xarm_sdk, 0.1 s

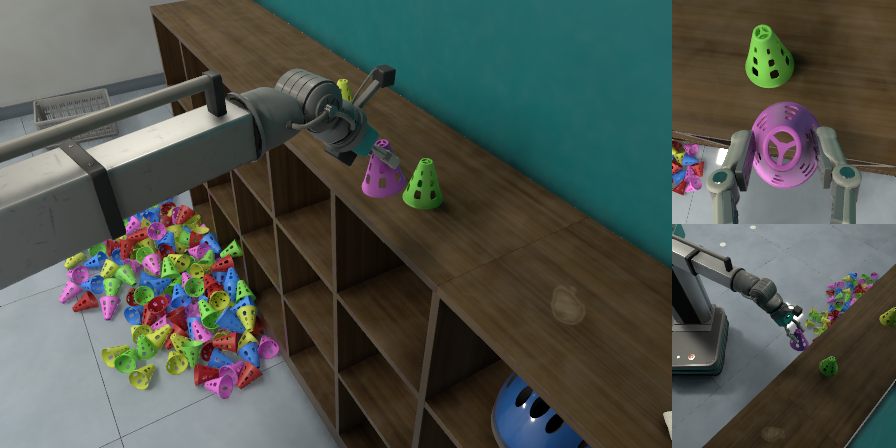R 545 785 451, 40 59 -70, 83 -56 0, 36. Camera 672 55 899, -21 76 -62, 97 26 -1
arm.set_servo_cartesian([544.5, 784.6, 451.0, 180.0, -45.4, 56.1])
arm.set_gripper_position(437)

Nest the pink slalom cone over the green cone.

arm.set_servo_cartesian([568.0, 831.6, 450.7, 180.6, -45.2, 57.7])
arm.set_gripper_position(331)
